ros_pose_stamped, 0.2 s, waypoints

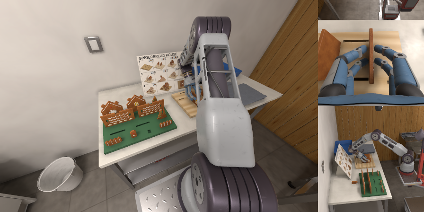R 727 -290 63, -70 -4 -71, -5 100 -1, 15, tips 18 -16 147, 18 15 146, -18 15 147, -18 -15 146. Base. Camera 290 159 531, 67 -27 -69, -38 -93 0
pose: {position: {x: 0.7274, y: -0.2902, z: 0.0633}, orientation: {x: 0.023, y: -0.924, z: 0.014, w: 0.381}}
gripper: {position: 0.0146}
thumb: {thumb_x: 0.0182, thumb_y: -0.0158, thumb_z: 0.1467}
index: {index_x: 0.0184, index_y: 0.0149, index_z: 0.1462}
middle: {middle_x: -0.0184, middle_y: 0.0154, middle_z: 0.1471}
ring: {ring_x: -0.0184, ring_y: -0.0147, ring_z: 0.1462}
base: {forward: 0.0000, left: 0.0000, turn_left: 0.000}

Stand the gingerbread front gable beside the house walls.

pose: {position: {x: 0.7271, y: -0.2899, z: 0.0639}, orientation: {x: 0.023, y: -0.925, z: 0.013, w: 0.378}}
gripper: {position: 0.0185}
thumb: {thumb_x: 0.0182, thumb_y: -0.0179, thumb_z: 0.1468}
index: {index_x: 0.0184, index_y: 0.0177, index_z: 0.1463}
middle: {middle_x: -0.0184, middle_y: 0.0191, middle_z: 0.1464}
ring: {ring_x: -0.0184, ring_y: -0.0174, ring_z: 0.1463}
base: {forward: -0.0001, left: 0.0000, turn_left: 0.000}
